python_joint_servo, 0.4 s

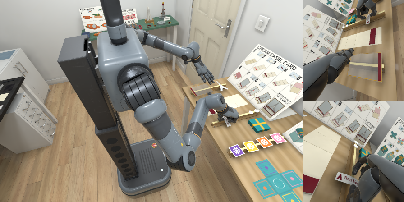R joints 14 32 -46 102 -3 -72 70, 550 -152 26, 3 0 -100, 97 -26 3, 13, tips 17 25 107, 26 67 109, 6 44 75, -13 40 67. L joints 31 61 -50 114 54 -60 7, 530 193 91, -8 21 -97, -68 70 21, 29, tips 58 -103 74, 33 -143 96, 6 -155 100, -22 -144 97. Torso joints 716. Base. Camera 38 -568 778, 13 68 -72, 96 -26 -8
right.servo_j([0.252, 0.559, -0.796, 1.778, -0.060, -1.261, 1.225])
right.gripper.move(0.013)
right.move_thumb(0.017, 0.025, 0.107)
right.move_index(0.026, 0.067, 0.109)
right.move_middle(0.006, 0.044, 0.075)
right.move_ring(-0.013, 0.040, 0.067)
left.servo_j([0.543, 1.069, -0.874, 1.986, 0.946, -1.041, 0.122])
left.gripper.move(0.029)
left.move_thumb(0.058, -0.103, 0.074)
left.move_index(0.033, -0.143, 0.096)
left.move_middle(0.006, -0.155, 0.100)
left.move_ring(-0.022, -0.144, 0.097)
torso.move(0.716)
base.move(0.000, 0.000, 0.000)

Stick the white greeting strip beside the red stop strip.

right.servo_j([0.252, 0.557, -0.801, 1.764, -0.064, -1.253, 1.228])
right.gripper.move(0.011)
right.move_thumb(0.017, 0.029, 0.108)
right.move_index(0.025, 0.062, 0.109)
right.move_middle(0.006, 0.044, 0.076)
left.servo_j([0.549, 1.061, -0.877, 1.975, 0.949, -1.042, 0.118])
left.gripper.move(0.028)
left.move_thumb(0.059, -0.103, 0.074)
left.move_ring(-0.022, -0.145, 0.096)
